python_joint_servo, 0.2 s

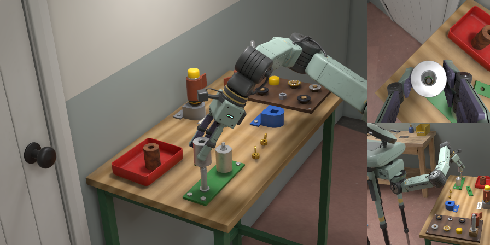R joints 11 108 -67 111 -92 85 56, 581 409 132, 36 41 -84, 75 -66 0, 43. Torso joints 555. Base. Camera -223 1352 867, 59 -65 -47, -76 -64 -7
arm.servo_j([0.192, 1.881, -1.162, 1.945, -1.610, 1.492, 0.982])
arm.gripper.move(0.043)
torso.move(0.555)
base.move(0.000, 0.000, 0.000)

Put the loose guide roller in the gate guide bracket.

arm.servo_j([0.197, 1.871, -1.174, 1.961, -1.623, 1.482, 0.991])
arm.gripper.move(0.034)
